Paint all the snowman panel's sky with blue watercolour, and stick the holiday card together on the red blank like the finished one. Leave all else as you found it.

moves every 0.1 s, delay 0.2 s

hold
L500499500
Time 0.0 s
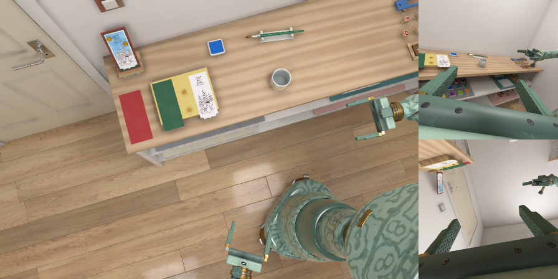C581 R626805313403508478523502403110e705757274 L536799224525507597597496476110e576757140

R500499500
hold
Re503504498 Le501504497
hold
Re504506497 Le502507495
Re505507496 Le502508495
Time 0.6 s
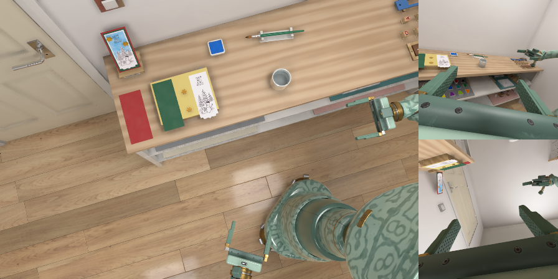C581 R626805313403508478523502403110e706758273 L536798224525507597597496476110e577758139

Re505509496 Le502509494
Re505508496 Le502509494
Re506509496 Le502510494
Re506510496 L500499500e502511494
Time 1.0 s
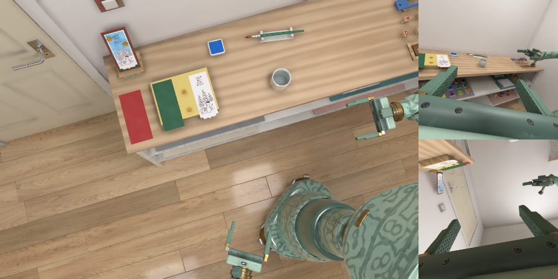C581 R626805313403508478523502403110e708761272 L536799224525507597597496476110e577761137

Re506511496 Le502511493
R501499500e507511496 Le502512493
Re507512496 Le501513493
Re507513496 Le501514493
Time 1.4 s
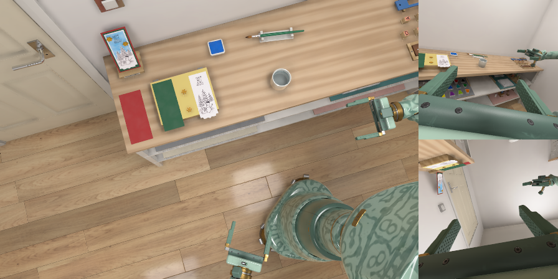C581 R626805313403508478523502403110e710765270 L536799224525507597597496476110e578766134

Re506514496 Le501515493
Re506515496 Le501515493
Re506515496 L500499500e500516493
Re506515497 Le500516493
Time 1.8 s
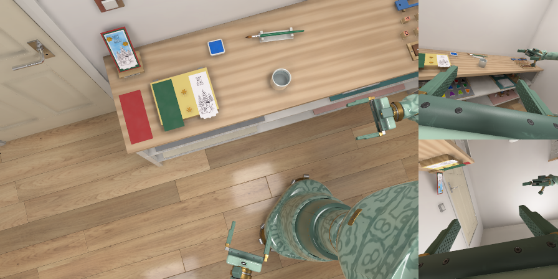C581 R626805313403508478523502403110e713771269 L536798224525507597597496476110e579772131

R500499499e506515497 Le499516493
Re506515497 Le499516494
Re505515498 Le499516494
Re505515498 Le499516494
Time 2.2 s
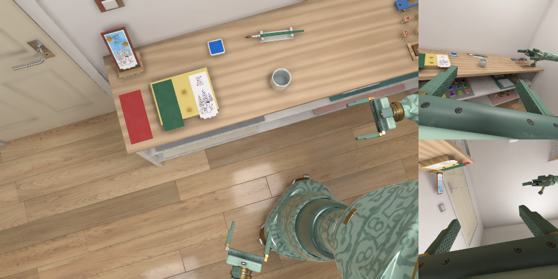C581 R626805313403508478523502403110e716778267 L536798224525507597597496476110e579779128

Re505515499 Le498516495
Re504516499 Le498516495
Re504516499 Le497516495
Re504516499 Le497516495
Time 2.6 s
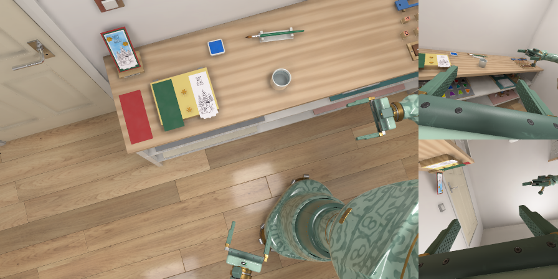C581 R626805313403508478522502403110e719784267 L536798224525507597597496476110e578786125

Re504516499 Le497516496
R501500500e503516500 Le497516497
Re503516500 Le496516497
Re503516500 Le495516497
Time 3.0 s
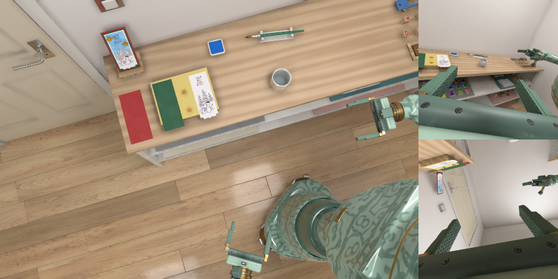C581 R626805313403508478522502403110e720791266 L536798224525507597597496476110e577793123

Re502516501 Le495516497
Re502516501 Le495516497
R500500499e502516501 Le495516498
Re502516501 L499500500e495516498
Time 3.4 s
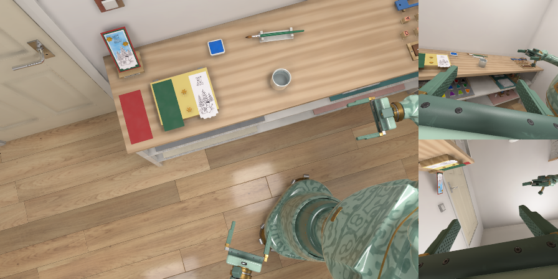C581 R626805313403508478522502403110e722798267 L536798224525507597597496476110e575800121

Re501516502 L499500500e494516498
Re501516502 Le494516498
Re500516502 Le494516499
Re500516502 Le494515499
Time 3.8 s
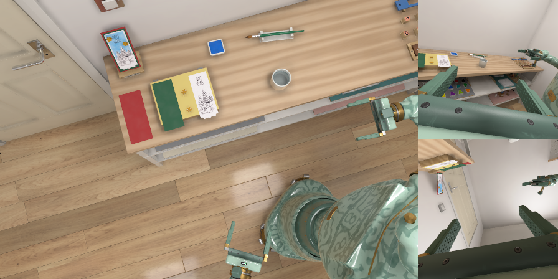C581 R626805313403508478522502403110e723805267 L536798224525507597597496476110e573807120

Re500516503 Le494515499
Re500516503 Le493516499
Re500516503 Le492516500
R500501500e499515503 L500500500e493515500
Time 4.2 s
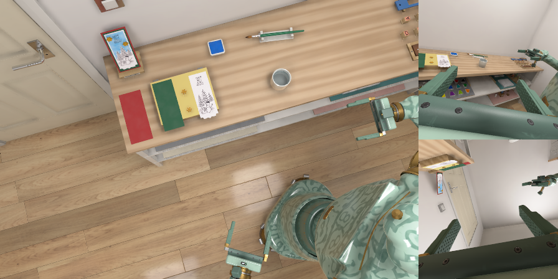C581 R626805313403508478522502403110e723812269 L536798224525507597597496476110e570813119

Re499513503 Le494512500
Re499511503 Le495510500
Re499510502 Le495509501
Re499509502 Le496509501
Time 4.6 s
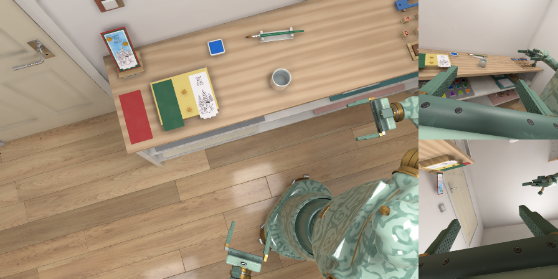C581 R626805313403508478522502403110e723818270 L536798224525507597597496476110e567819119

Re499508502 L500501500e496508501
Re499507502 Le496507500
hold
R500501499e499505501 Le497504501
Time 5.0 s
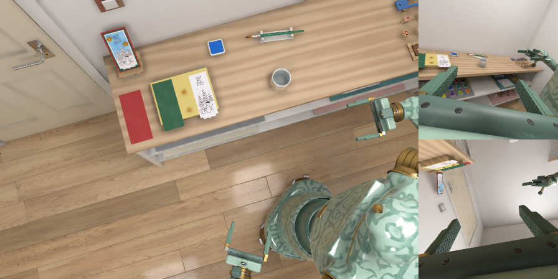C581 R626805313403508478522502403110e722822271 L536798224525507597597496476110e565823119

Re499505501
hold
hold
R501500500
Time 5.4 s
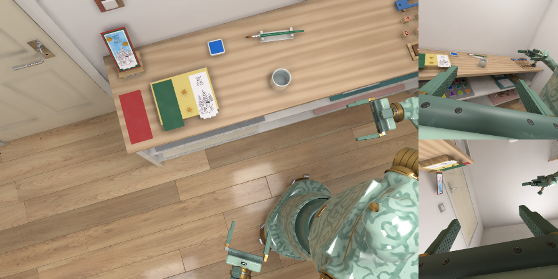C581 R626805313403507478522502403110e722824272 L536799224525507597597496476110e563825119

hold
hold
hold
B503499499
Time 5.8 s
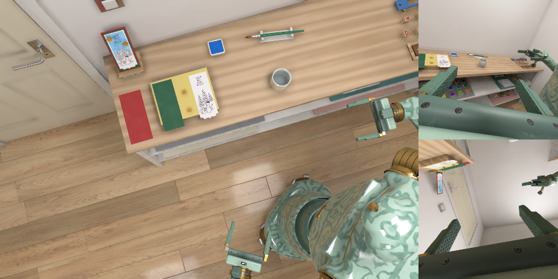C581 R626805313403507478522502403110e722824272 L536798224525507597597496476110e563825119

L500500500 B508498498
B515497497
B521496496
B526495494
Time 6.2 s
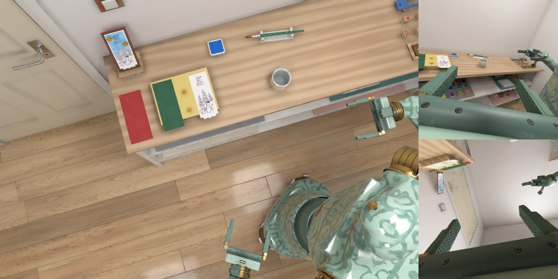C581 R625805315403507478522502402110e721824273 L535798226525507597597496475110e562825121

B529494493
B532493493
B535493493
B535493492
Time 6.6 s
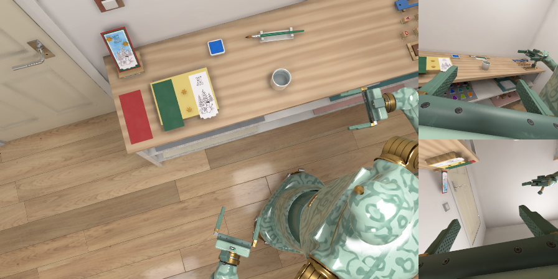C581 R619805324402507480520502402110e715824279 L527799237527507596596496473110e553825130

B534493492
B533493493
B529493494
B525494494
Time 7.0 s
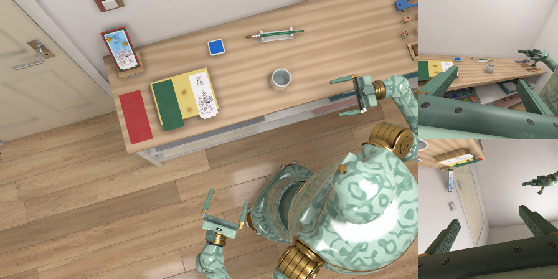C581 R611805336402507482518502402110e706824289 L517799251529507595596496471110e541825144

B520496495
B515497497
B509498498
hold
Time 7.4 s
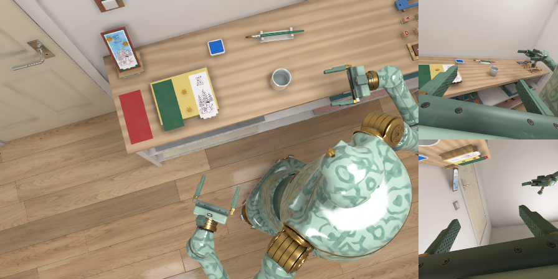C581 R606805345402507484516502401110e700824297 L511799262531507595595496470110e532825154

hold
hold
hold
hold
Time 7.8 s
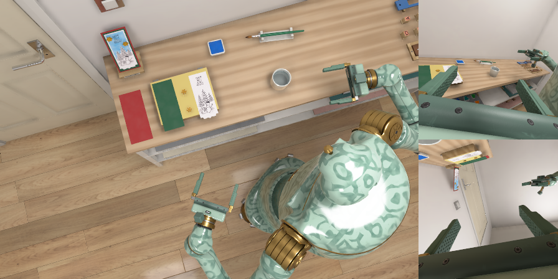C581 R606805346402507484516502401110e699824298 L510798263531507595595496469110e530825156

hold
hold
R494504507499497499500
R487510516498493498500
R482515526498491496500
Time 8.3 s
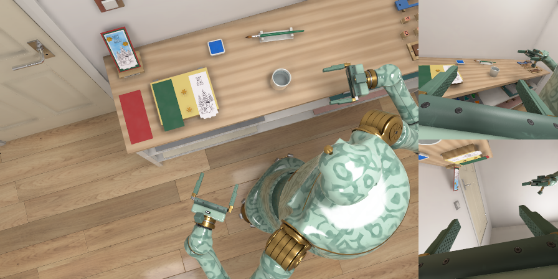C581 R606805346402507484516502401110e699824298 L510799263531507595595496469110e530825156

R480519533498490494500
R480521537499491493500
R482521540500493492500
R485520543501495491500
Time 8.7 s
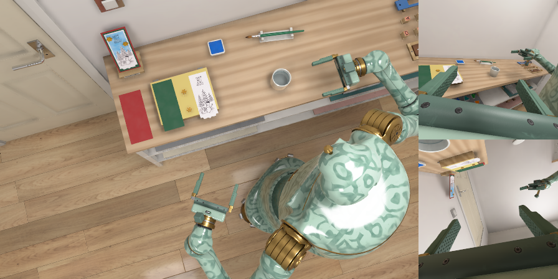C581 R598811356405512471529498404110e697823320 L510799263531507595595496469110e530825156

R488520545502498490500
R491520547504500489500
R493519547505502489500
R495519549505504488500
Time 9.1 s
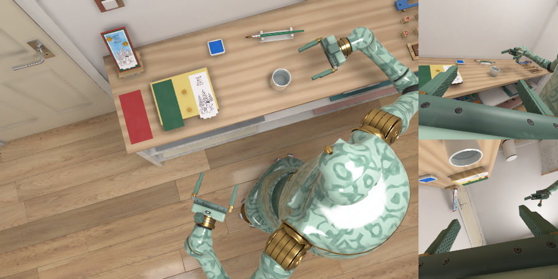C581 R591820374410524463537494407110e691816344 L510799263531507595595496469110e530825156

R498519550505505487500
R500518550506506487500
R502517551506508486469
R504517552506510486500
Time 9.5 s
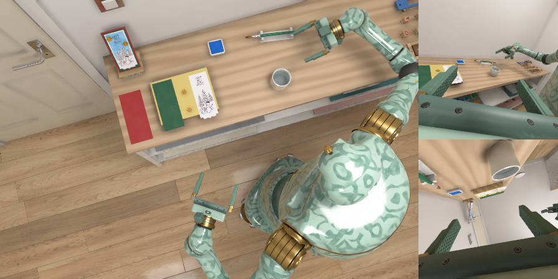C581 R588829395415542468533495406110e683805359 L510799263531507595595496469110e530825156

R505516550506510486460
R504512539505508489479
R502508527504506492500
R500504513
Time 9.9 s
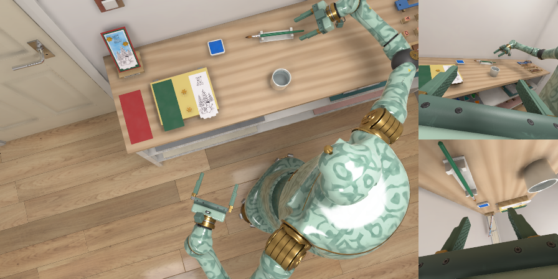C581 R590837417423561483520498402070e674800368 L510799263531507595595496469110e530825156

R499501504
hold
hold
hold
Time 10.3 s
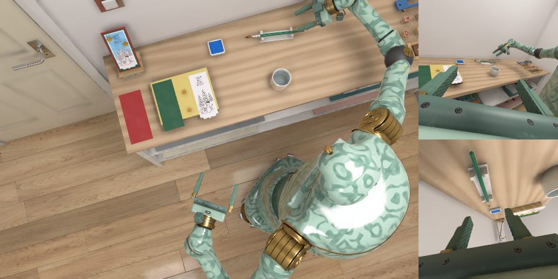C581 R590839425426567489515500401060e669800370 L510799263531507595595496469110e530825156

hold
R493506499500501500495
R484513498500501500485
R474521498
R467526498500501500490
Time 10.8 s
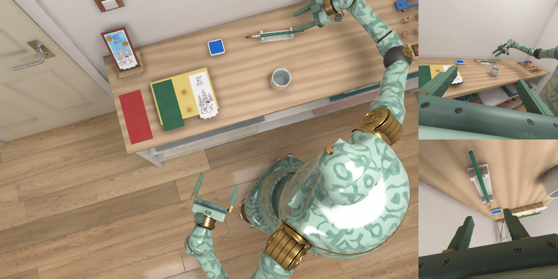C581 R588841424426567490514500401046e669801370 L510799263531507595595496469110e530825156

R464529497
R466529497501501500497
R473527498
R480525498
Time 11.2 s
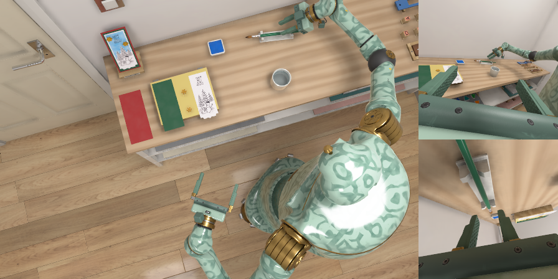C581 R574852423426567490513500401032e658809370 L510799263531507595595496469110e530825156

R487520499
R493516499
R497508499
hold
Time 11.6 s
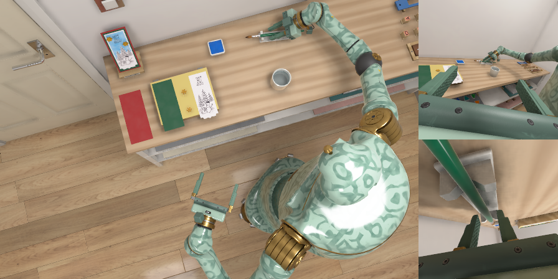C581 R566863422426567490513500401032e649815370 L510799263531507595595496469110e530825156

hold
hold
R501499500500500500468
hold
hold
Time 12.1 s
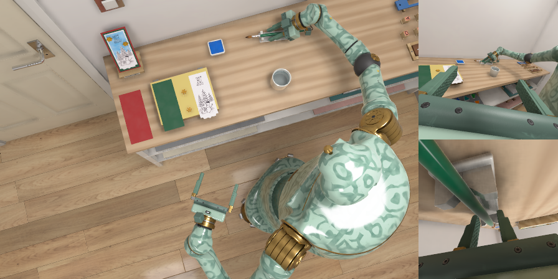C581 R565864422426567491513500401032e648816369 L510799263531507595595496469110e530825156

hold
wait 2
R500489500
R500477500500500499500
R503469497503498495500e512488504
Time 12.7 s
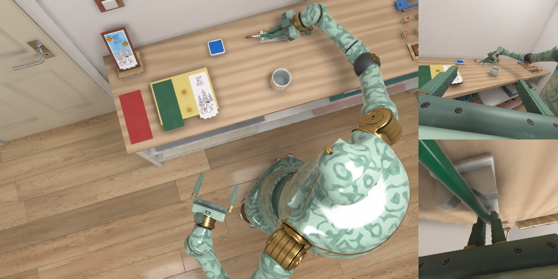C581 R566864422426567491513500401011e648816369 L510799263531507595595496469110e530825156

R506467493507495491500
R507468489511493487500
R507472486513491484500
R506475484514490483500
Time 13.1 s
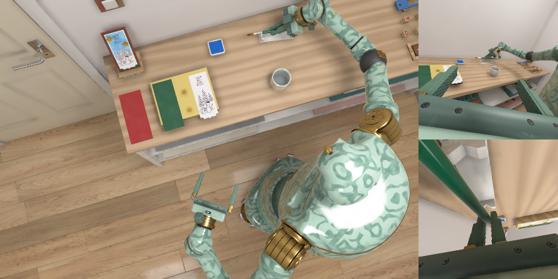C581 R567852421431572492516505401011e652810371 L510799263531507595595496469110e530825156

R505476483514490482500
R504477482514491482500
R503477481514491483500
R502478480514491482500
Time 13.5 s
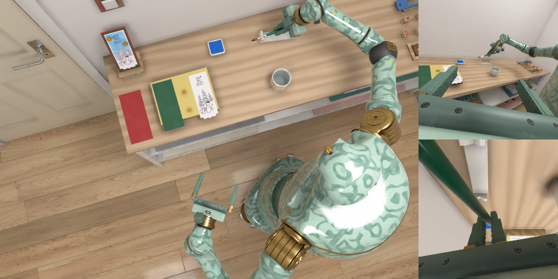C581 R569841415452588502533519408011e656800375 L510799263531507595595496469110e530825156

R500479479514491482500
R498480477514490482500
R498481475514490482500
R496483474514490482500
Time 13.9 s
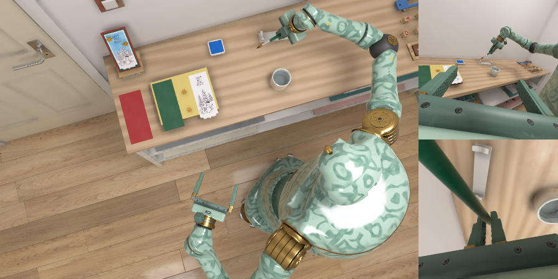C581 R570831406475595517551528419011e652792378 L510799263531507595595496469110e530825156

R495485473514490482500e472473506
R495488472514491482500e470466505
R496489471514491482500e466464502
R496491469514491482500e460464498
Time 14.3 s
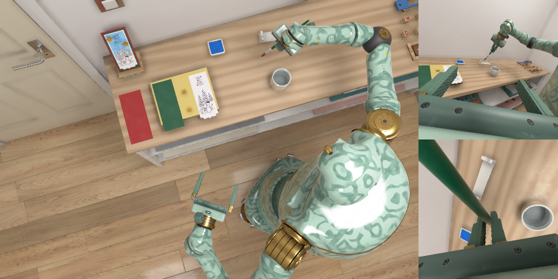C581 R569824395496593536570528434011e642783380 L510799263531507595595496469110e530825156

R495492469513491483500e456461493
R496495473512492484500e458466490
R498496478510494487500e463474488
R499498487505497493500e479484492
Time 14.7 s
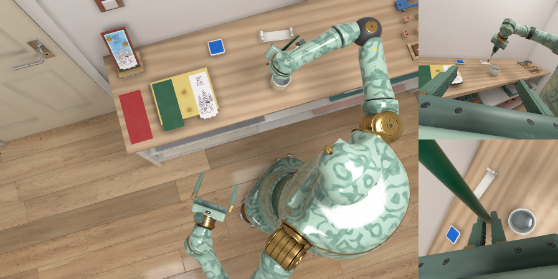C581 R567819382513581557585521451011e625767379 L510799263531507595595496469110e530825156

Re493496497
hold
R501500500500500500500
R500500500
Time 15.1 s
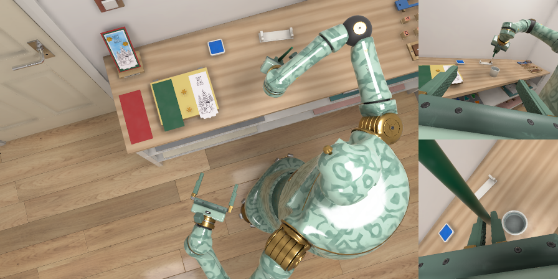C581 R566818376519573565589515458011e616759376 L510799263531507595595496469110e530825156

R502500499
R511501495
R522503491e512493502
R529508489e514490502
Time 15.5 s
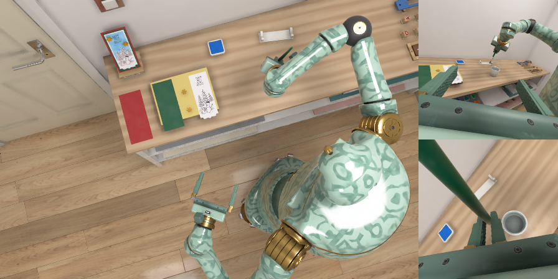C581 R566819376519573565589515458011e616760376 L510799263531507595595496469110e530825156

R529514489e511494501
R518523493e501500501
R506530497e493506501
R501529499e490507500
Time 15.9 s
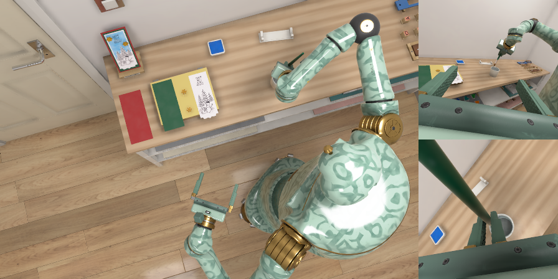C581 R577822372518573566589515458011e621757377 L510798263531507595595496469110e530825156

R501522499e491505499
R504509498e498501500
R505495497e505495501
R503480498
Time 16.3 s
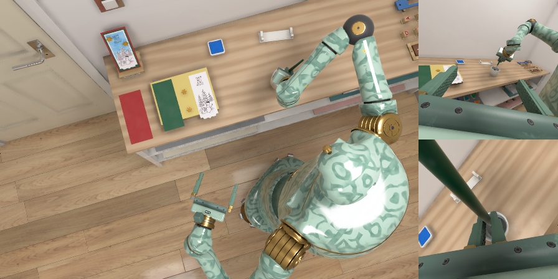C581 R579834371519573565589515458011e617759376 L510799263531507595595496469110e530825156

R499468500
R494464502500499500500
R488468503501498501500
R474482506501495504500
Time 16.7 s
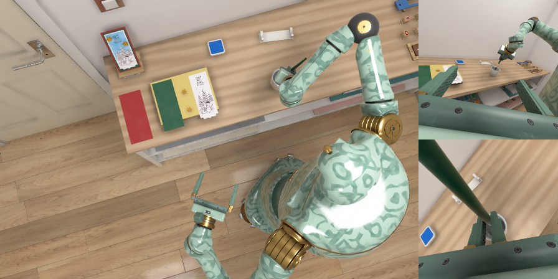C581 R580827370518574565589515458011e620754376 L510799263531507595595496469110e530825156

R461497509502491506500
R455506510502489507500
R454508510502489508500
R454510510502489508500
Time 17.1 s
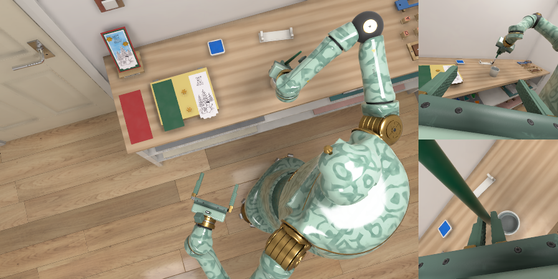C581 R569819373510573567591520465011e618750374 L510799263531507595595496469110e530825156

R454512510502489507500e483512499
R455514510501489507500e484513498
R457515509501490508500
R466513508501492506500
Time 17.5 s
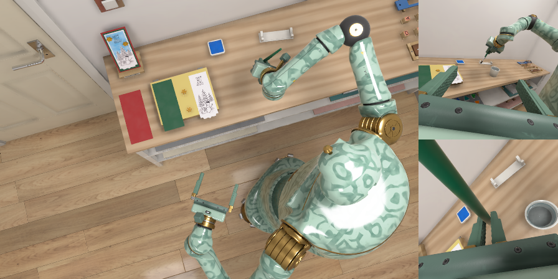C581 R549823377492572569593530480011e610755373 L510799263531507595595496469110e530825156

R476509506501494504500
R488505502501496503500
R496501500
R500500500
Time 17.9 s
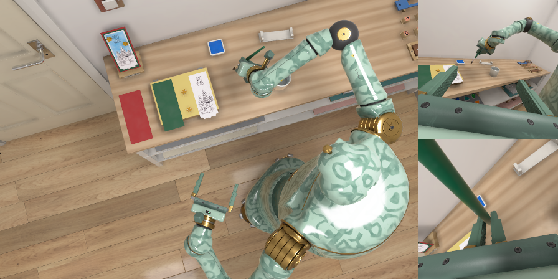C581 R534828380478570568592538491011e605761372 L510799263531507595595496469110e530825156

hold
R500501502
R496502509
R491504519
